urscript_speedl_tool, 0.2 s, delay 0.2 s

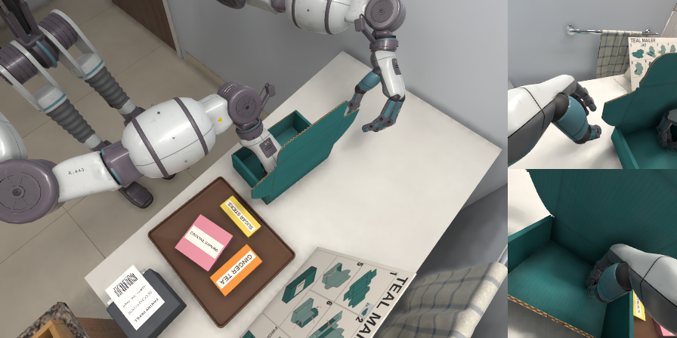R 41 798 392, -6 99 8, 63 10 -77, 0, tips 21 51 153, 30 66 153, 6 63 154. L 276 684 487, -43 82 -37, -64 1 77, 34, tips 22 -31 153, 30 -85 154, 5 -85 154. Base. Camera 820, 0 89 45, 100 0 0

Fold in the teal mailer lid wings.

speedl(in_tool([0.000, 0.000, 0.000, 0.00, 0.00, 0.00]), a=5) # right
rq_move(255) # right
set_thumb([0.000, 0.000, 0.000]) # right
set_index([0.000, 0.000, 0.000]) # right
set_middle([0.000, 0.000, 0.000]) # right
speedl(in_tool([0.000, 0.000, 0.000, 0.00, 0.00, 0.00]), a=5) # left
rq_move(181) # left
set_thumb([0.000, 0.000, 0.000]) # left
set_index([0.000, 0.000, 0.000]) # left
set_middle([0.000, 0.000, 0.000]) # left
set_base([0.000, 0.000, 0.00])
